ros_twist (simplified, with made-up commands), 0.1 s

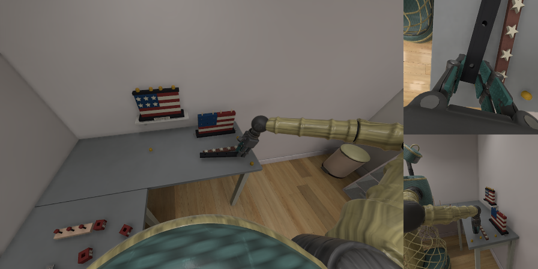R 599 -363 68, 4 23 -97, 99 -17 0, 30. Base. Head -12 44. Camera 130 -18 727, 71 -15 -69, -20 -98 0

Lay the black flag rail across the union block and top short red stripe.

twist: {linear: {x: 0.158, y: 0.007, z: 0.146}, angular: {x: 0.00, y: 0.00, z: 0.05}}
gripper: {position: 0.020}
cmd_vel: {linear: {x: 0.000, y: 0.000}, angular: {z: 0.00}}
head: {pan: 0.00, tilt: 0.00}
